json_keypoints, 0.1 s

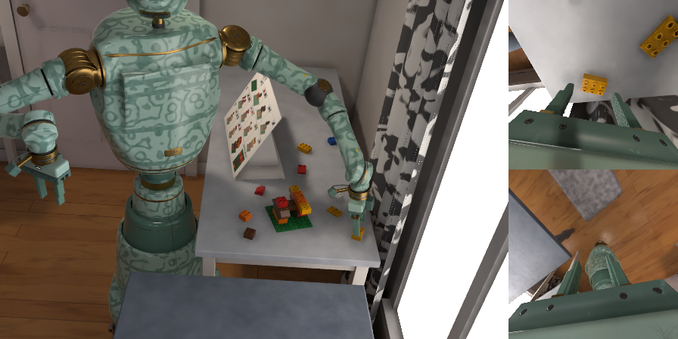R 303 -399 310, 0 0 -100, -81 -59 0, 45. L 520 495 47, 15 12 -98, -62 78 0, 69. Base. Camera 1496 -544 1265, -68 43 -60, 49 87 7
{"right": {"points": [303.2, -399.3, 430.1, 329.4, -379.9, 310.0, 276.5, -418.6, 310.1]}, "left": {"points": [502.1, 480.5, 164.8, 492.3, 530.4, 47.2, 547.9, 460.2, 46.9]}, "base": [0.0, 0.0, 0.000]}

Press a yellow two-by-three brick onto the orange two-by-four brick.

{"right": {"points": [303.2, -399.3, 430.0, 329.4, -380.0, 310.0, 276.6, -418.7, 310.0]}, "left": {"points": [502.4, 480.6, 161.4, 492.8, 530.5, 43.8, 548.0, 460.1, 43.5]}, "base": [0.1, 0.0, 0.000]}
